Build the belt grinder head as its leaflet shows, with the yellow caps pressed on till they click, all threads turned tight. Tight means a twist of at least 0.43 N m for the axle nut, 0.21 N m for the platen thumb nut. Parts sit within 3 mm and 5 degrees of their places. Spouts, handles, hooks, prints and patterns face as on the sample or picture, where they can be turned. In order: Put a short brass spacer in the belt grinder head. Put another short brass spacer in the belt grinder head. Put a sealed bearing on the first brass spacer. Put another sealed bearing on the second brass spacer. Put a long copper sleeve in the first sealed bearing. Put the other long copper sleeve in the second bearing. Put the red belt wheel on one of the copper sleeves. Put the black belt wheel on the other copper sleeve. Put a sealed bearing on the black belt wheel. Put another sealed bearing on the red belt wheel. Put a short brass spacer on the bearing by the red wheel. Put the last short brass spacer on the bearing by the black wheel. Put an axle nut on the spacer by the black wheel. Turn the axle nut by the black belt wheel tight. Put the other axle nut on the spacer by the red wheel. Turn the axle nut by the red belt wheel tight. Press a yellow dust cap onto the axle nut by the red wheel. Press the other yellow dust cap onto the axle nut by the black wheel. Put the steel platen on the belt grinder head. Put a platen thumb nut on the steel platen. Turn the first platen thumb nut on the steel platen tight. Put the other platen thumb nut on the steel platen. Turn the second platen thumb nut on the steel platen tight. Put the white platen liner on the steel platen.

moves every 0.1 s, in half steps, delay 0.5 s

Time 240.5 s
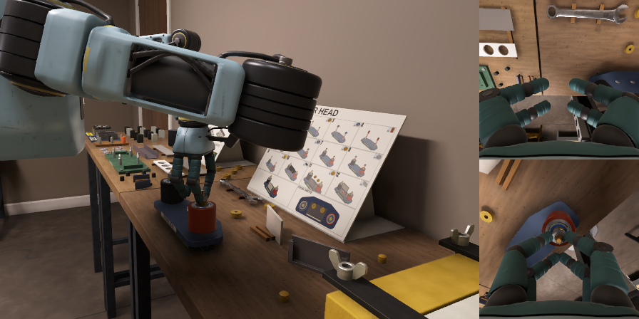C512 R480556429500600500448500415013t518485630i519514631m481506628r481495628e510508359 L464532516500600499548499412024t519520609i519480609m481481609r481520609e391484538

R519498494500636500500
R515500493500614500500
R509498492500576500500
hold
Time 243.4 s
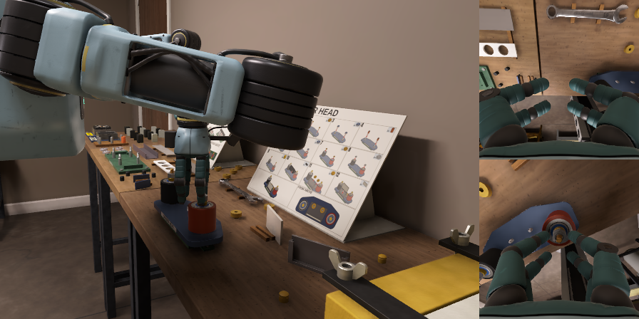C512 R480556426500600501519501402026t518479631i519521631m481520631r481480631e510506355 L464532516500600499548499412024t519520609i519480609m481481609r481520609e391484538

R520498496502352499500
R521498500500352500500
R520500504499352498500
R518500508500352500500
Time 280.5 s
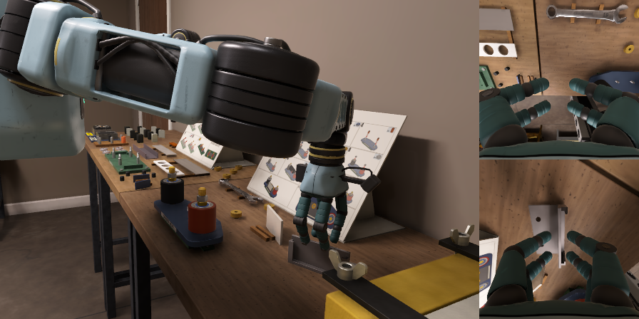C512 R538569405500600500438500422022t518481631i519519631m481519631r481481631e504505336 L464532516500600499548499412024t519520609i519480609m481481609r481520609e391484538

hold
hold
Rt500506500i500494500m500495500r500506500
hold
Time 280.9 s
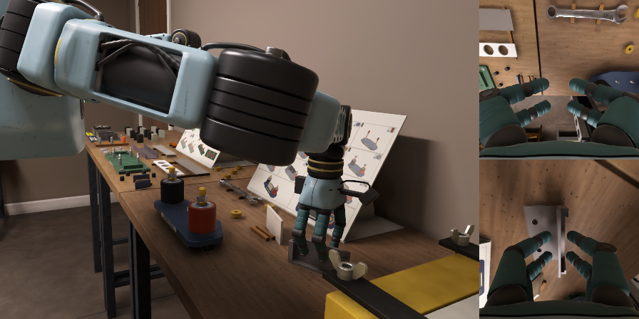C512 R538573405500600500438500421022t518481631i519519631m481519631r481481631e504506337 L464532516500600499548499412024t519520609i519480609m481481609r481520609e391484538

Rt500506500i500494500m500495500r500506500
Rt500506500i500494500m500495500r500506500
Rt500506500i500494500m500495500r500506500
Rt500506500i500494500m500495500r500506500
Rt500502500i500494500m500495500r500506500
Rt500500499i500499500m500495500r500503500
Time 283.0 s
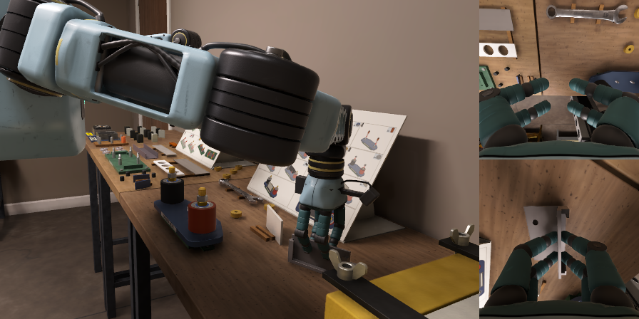C512 R538571405500600500438500422000t518494630i519508631m481508630r481494631e504506336 L464532516500600499548499412024t519520609i519480609m481481609r481520609e391484538

R403416553500516500500
R389428562500518500500e517484535
R382436565500520500500e520484541
R379440568500520500500e523484554
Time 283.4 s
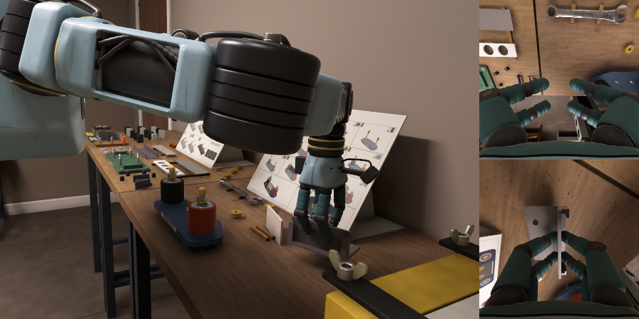C512 R536559406500600501437501422000t518494630i519508631m481508630r481494631e504502335 L464532516500600499548499412024t519520609i519480609m481481609r481520609e390484538

R377442569501520502500e525484568
R376442568501520502500t501532477i500455456
R378442567501522502500
R378442567500522500500
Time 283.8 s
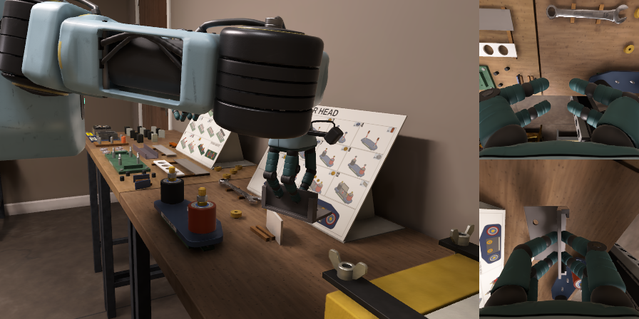C512 R520547415501600500430501429000t518494630i519508631m481508630r481494631e507499340 L464532516500600499548499412024t519520609i519480609m481481609r481520609e391484538

R378442567500522500500e513454603 Le503498500
R378446567501520502500e505450610
R376464568501520502500e498458613
R380492567501520502500e489476615
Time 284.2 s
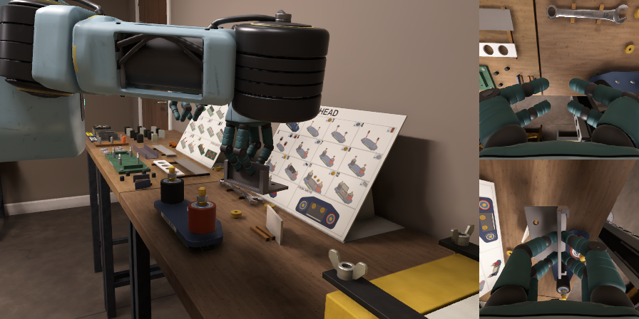C512 R501538426501600501422501437000t519494630i519508631m481507630r481494631e510497351 L464532516500600499548499412024t519520609i519480609m481481609r481520609e391484538

R401540554501516502500e488504593
R428584539501512502500e490528564
R457614521501508502500
R480626507
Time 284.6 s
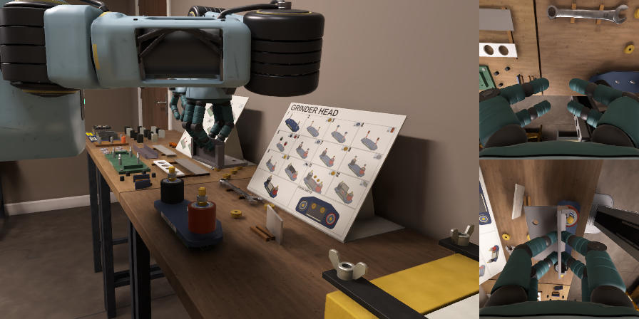C512 R482530437501600501415501447000t519494630i519507631m481507630r481494631e512490369 L464532516500600499548499412024t519520609i519480609m481481609r481520609e391484538

R492610499
R496586498
R496550498
hold
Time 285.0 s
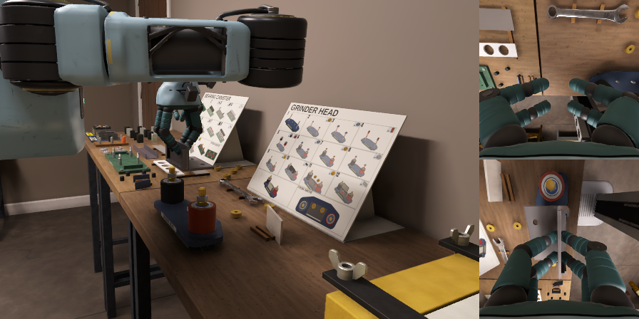C512 R468541445501600500411501454000t519494630i519507631m481507630r481494631e510493381 L464532517500600499548499412024t519520609i519480609m481481609r481520609e391484538

R497504497
hold
hold
hold
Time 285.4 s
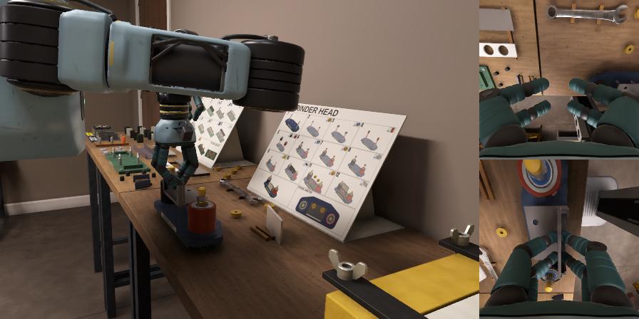C512 R468557446500600500411500454000t519494630i519507631m481507630r481494631e509500382 L464532516500600499548499412024t519520609i519480609m481481609r481520609e391484538

hold
R499496496
hold
R500496494
Rt499531477i500455455m500457458r500544457
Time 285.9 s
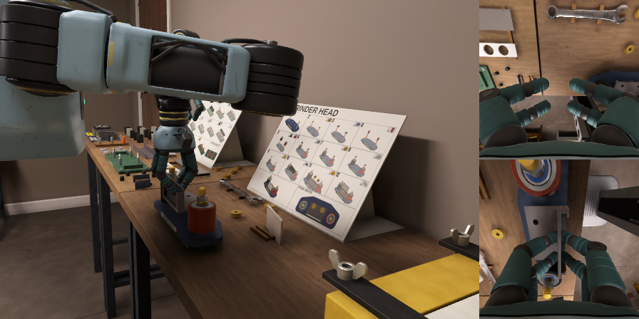C512 R467558446500600501411500454000t519494630i519507631m481507630r481494631e509501382 L464532517500600499548499412024t519520609i519480609m481481609r481520609e391484538

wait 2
R500504500
R500512500
R500518500
R499518498
R499518498
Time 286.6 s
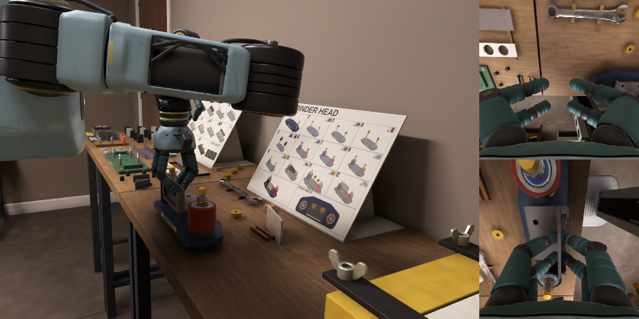C512 R468558445500600501411500454000t518494630i519507631m481507630r481494631e510501381 L464532516500600499548499412024t519520609i519480609m481481609r481520609e391484538

R499518496
R499516496
R500516497
R499510498
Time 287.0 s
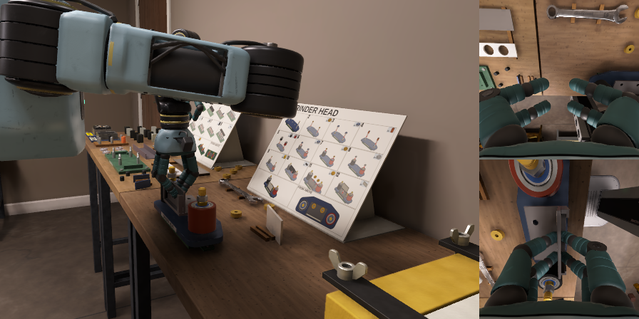C512 R468560446500600500411500454000t518494630i519507631m481507630r481494631e509502381 L464532517500600499548499412024t519520609i519480609m481481609r481520609e391484538

R499504498
hold
Rt501531478
hold
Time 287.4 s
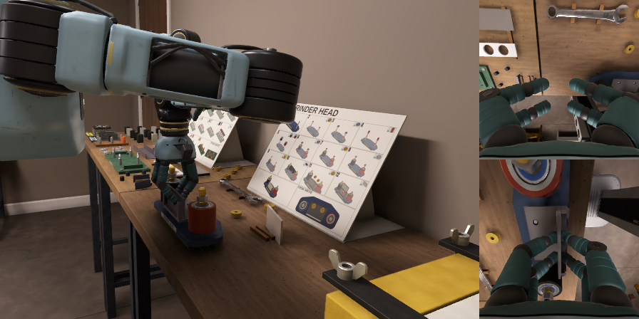C512 R468564446500600500411500454000t518494630i519507631m481507630r481494631e509504381 L464532516500600499548499412024t519520609i519480609m481481609r481520609e391484538

hold
R500498497t500517491i500472482m500473483r500527483
R500498497500500500500t499500500i500499500m500501500r500501500
Rt500498500i500502500m500502500r500498500
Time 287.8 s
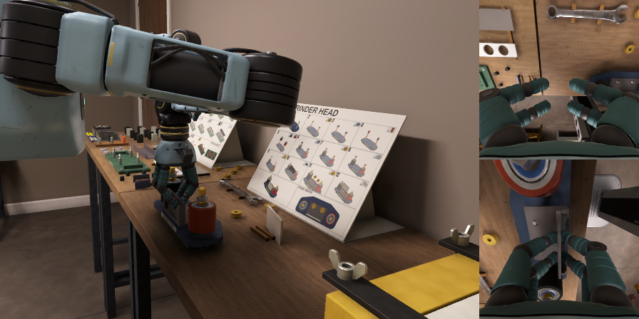C512 R468565446500600501411501454000t518494630i519507631m481507630r481494631e509504381 L464532516500600499548499412024t519520609i519480609m481481609r481520609e391484538

Rt500496500i500504500m500504500r500496500
Rt500490499i500510499m500509499r500489499
Rt500479499i500520498m500520499r500479499
Rt500483500i500517499m500516500r500483500
Rt500490501i500510500m500510500
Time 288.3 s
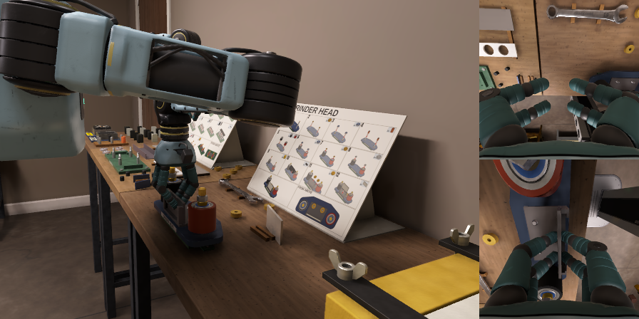C512 R468565446500600501411500454002t518492631i519510632m481510631r481492632e509504381 L464532516500600499548499412024t519520609i519480609m481481609r481520609e391484538

Rr500496500
hold
hold
R497498497
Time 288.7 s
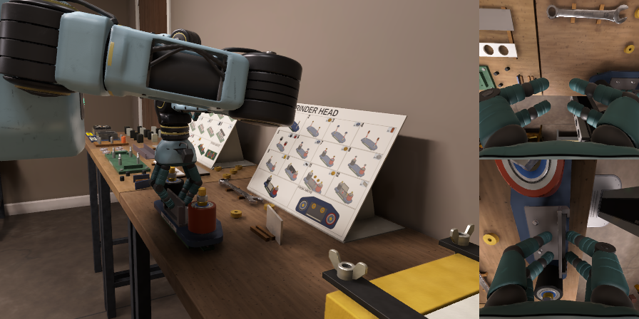C512 R468565446500600500411500454034t518475630i519524631m481524631r481476631e509504381 L464532516500600499548499412024t519520609i519480609m481481609r481520609e391484538

hold
R499496498
R499492498
R500482497
R510468502500494500500
R529452512500488500500
R556460525500476500500
R584488538500466500500
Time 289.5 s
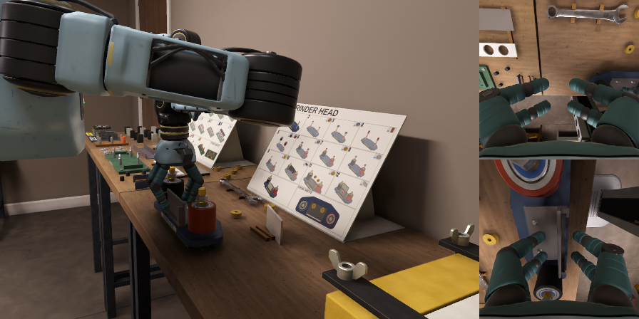C512 R468565446500600500411500454039t518472631i519528631m481527631r481472631e509504382 L464532516500600499548499412024t519520609i519480609m481481609r481520609e391484538

R603520548500458500500
R611540552500454500500
R614548555502452499500
R613548553502452499500
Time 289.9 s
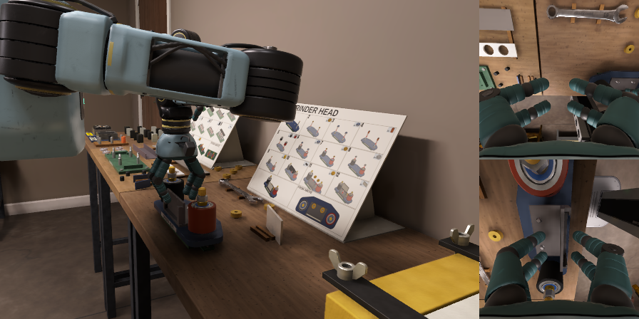C512 R470559447500600500413500451039t518472631i519528631m481527631r481472631e510501381 L464532516500600499548499412024t519520609i519480609m481481609r481520609e391484538

R602544547502458499500
R581534538503466497500
R556524525502478496500
R530514513502488496500
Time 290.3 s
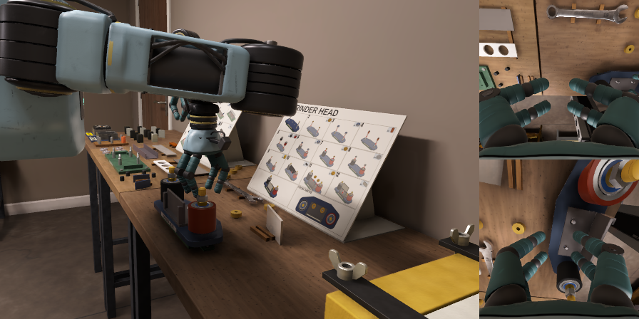C512 R487562455499600500426499432039t518472631i519528631m481527631r481472631e509502383 L464532516500600499548499412024t519520609i519480609m481481609r481520609e391484538

R511506504
R502502499502498499500
hold
hold
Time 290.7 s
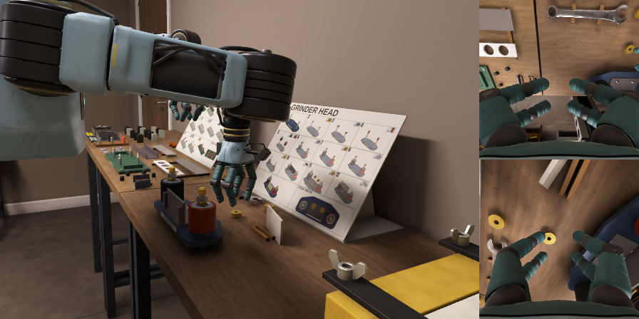C512 R502569463499600500444499417039t518472631i519528631m481527631r481472631e507504388 L464532517500600499548499412024t519520609i519480609m481481609r481520609e391484538

R500512497
R500526497
R500538497
R500540497
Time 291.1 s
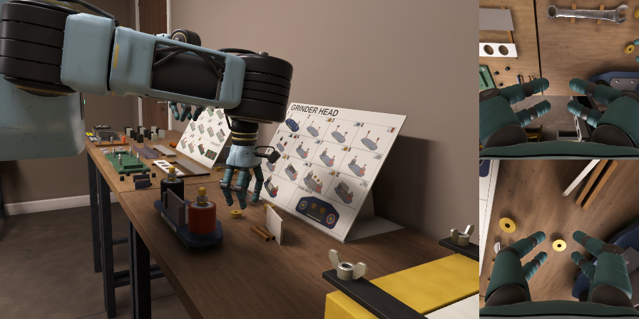C512 R505570465500600500447500415039t518472631i519528631m481527631r481472631e507504388 L464532516501600499548499412024t519520609i519480609m481481609r481520609e391484538

R497536497
R497526497
R499514498
R500506497
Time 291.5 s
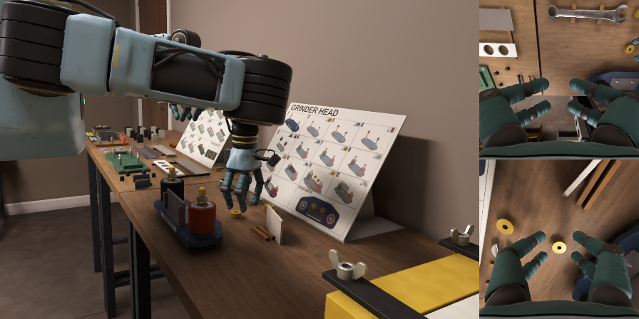C512 R505574465500600500447500415039t518472631i519528631m481527631r481472631e507505389 L464532516500600499548499412024t519520609i519480609m481481609r481520609e391484538

hold
hold
hold
R497498497t500506500i500494500m500495500r500506500
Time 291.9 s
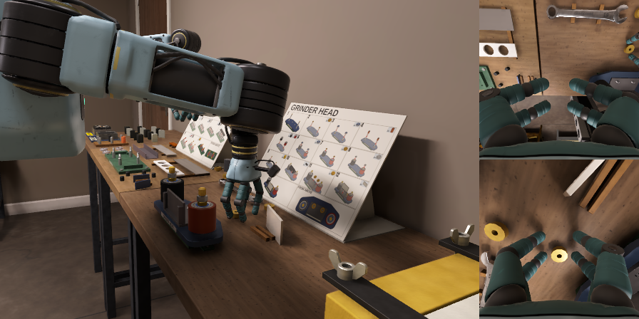C512 R505579465500600500447500415039t518472631i519528631m481527631r481472631e506508389 L464532516500600499548499412024t519520609i519480609m481481609r481520609e391484538

Rt500502500i500498500m500499500r500502500
Rt500506498i500491498m500492498r500509498
Rt500506500i500495500m500496500r500505500
Rt500505500
Ri500497501m500498501r500503501
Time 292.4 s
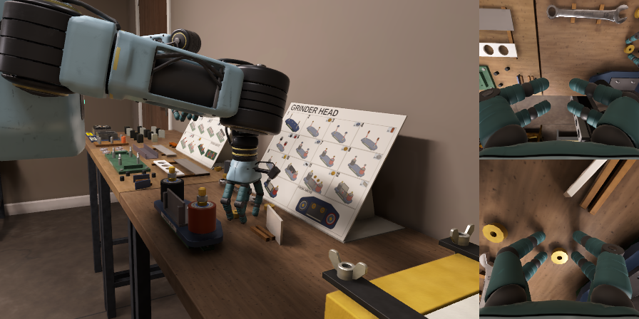C512 R505579464500600500447500415037t518473631i519527631m481527631r481473631e506508389 L464532516500600499548499412024t519520609i519480609m481481609r481520609e391484538

Rt500503500i500496500m500497501r500501500
Ri500497500m500496500r500499500
Rt500503499i500496499m500496499r500505499
Rt500506497i500490496m500489496r500513496
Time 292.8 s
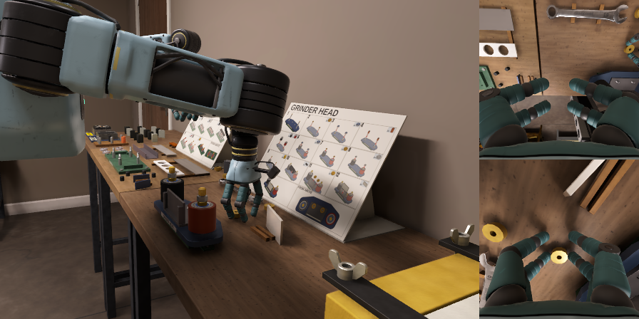C512 R505579464500600500447500415024t518480631i519520631m481522630r481479631e506508389 L464532516500600499548499412024t519520609i519480609m481481609r481520609e391484538

Rt500510496i500483493m500482493r500520493
Rt500509496i500485493m500482493r500520492
Ri500490496
Rt500492503i500512505m500497500r500502500
R499496498t500492504
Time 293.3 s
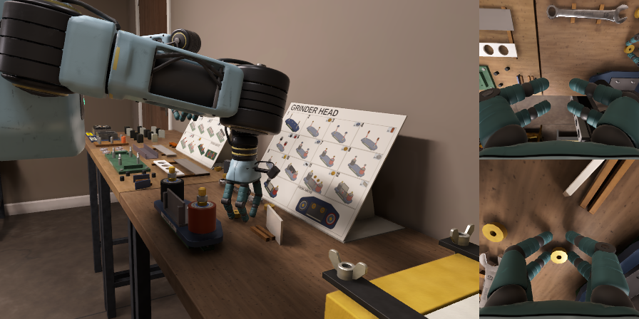C512 R505579464500600500447500415014t518485630i519515630m481520631r481480631e506508389 L464532516500600499548499412024t519520609i519480609m481481609r481520609e391484538

R500488497m500496501r500503501
R499480496m500494500r500504500
R498466494500494500500r500505500
R493454492500484500500m500493498r500506498
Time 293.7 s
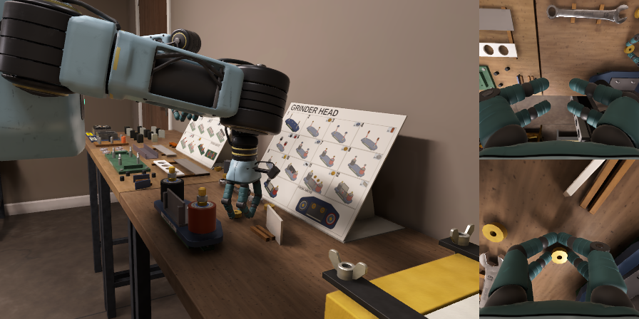C512 R505579464500600500447500415000t518490627i519505626m481520631r481481631e506508389 L464532516500600499548499412024t519520609i519480609m481481609r481520609e391484538

R485450486500462500500m500493498r500507498
R478452477500438500500r500508497
R469460471500422500500m500492498
R465470469500412500500r500509497
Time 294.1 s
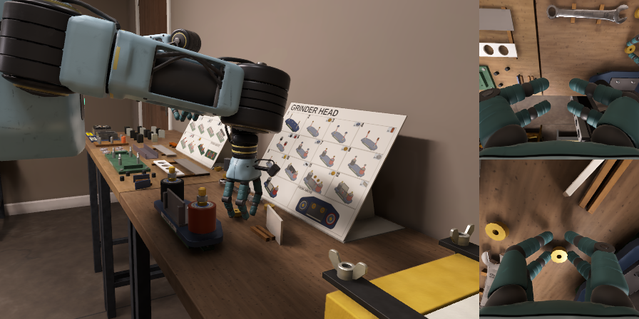C512 R505576464500600500447500415016t518484631i519516631m481520632r481480632e506507389 L464532517500600499548499412024t519520609i519480609m481481609r481520609e391484538

R462478469500410500500m500491497r500509497
R460482469500410500500r500510497
R458482467498410501500m500490496
R457482469498410501500r500511496
